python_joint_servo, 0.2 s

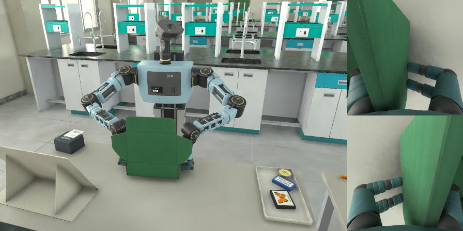R joints 59 38 -76 93 74 -75 -38, 481 -108 13, 0 23 -97, 1 97 23, 4, tips 19 -9 108, 19 11 108, -19 11 108, -19 -9 108. L joints 63 42 -81 94 78 -72 -40, 481 132 13, 0 -23 -97, 0 97 -23, 3, tips 19 8 105, 19 -11 108, -19 -11 108, -19 8 106. Torso joints 667. Base. Camera 1546 243 771, -91 -12 -40, -13 99 -1
right.servo_j([1.036, 0.668, -1.321, 1.625, 1.292, -1.312, -0.667])
right.gripper.move(0.004)
right.move_thumb(0.019, -0.009, 0.108)
right.move_index(0.019, 0.011, 0.108)
right.move_middle(-0.019, 0.011, 0.108)
right.move_ring(-0.019, -0.009, 0.108)
left.servo_j([1.101, 0.737, -1.407, 1.642, 1.357, -1.260, -0.704])
left.gripper.move(0.003)
left.move_thumb(0.019, 0.008, 0.105)
left.move_index(0.019, -0.011, 0.108)
left.move_middle(-0.019, -0.011, 0.108)
left.move_ring(-0.019, 0.008, 0.106)
torso.move(0.667)
base.move(0.000, 0.000, 0.000)

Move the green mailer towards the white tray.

right.servo_j([1.015, 0.726, -1.304, 1.685, 1.316, -1.294, -0.680])
right.gripper.move(0.000)
right.move_thumb(0.019, 0.004, 0.097)
right.move_index(0.019, -0.005, 0.092)
right.move_middle(-0.019, -0.006, 0.093)
right.move_ring(-0.019, 0.010, 0.090)
left.servo_j([1.088, 0.746, -1.399, 1.689, 1.364, -1.245, -0.673])
left.gripper.move(0.000)
left.move_thumb(0.019, -0.001, 0.099)
left.move_index(0.019, 0.004, 0.093)
left.move_middle(-0.019, 0.005, 0.092)
left.move_ring(-0.019, -0.008, 0.093)
